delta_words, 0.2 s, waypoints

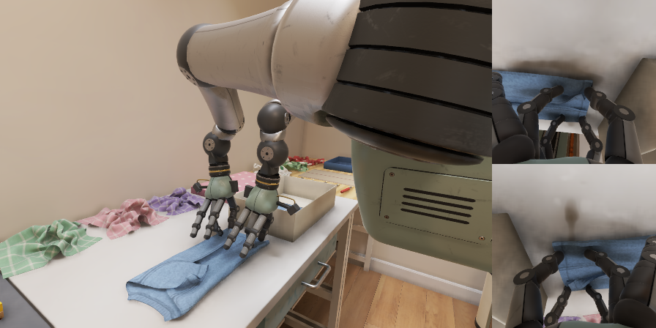R 45 329 663, -10 99 4, -54 -3 -84, 31, tips 0 -25 145, 23 103 129, 0 24 147, -23 103 129. L -41 326 717, 15 98 -15, 55 4 84, 31, tips 0 25 145, 23 -102 129, 0 -24 147, -23 -102 129. Base. Camera 352, 1 19 98, 100 -5 0

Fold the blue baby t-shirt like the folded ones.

R left 1 down 2 ccw 1 close 5t500504499i500498502m500496498r500500500 L left 1 down 3 near 1 tipaway 0 close 1t500500500i500500500m500500500r500500500 B500500500
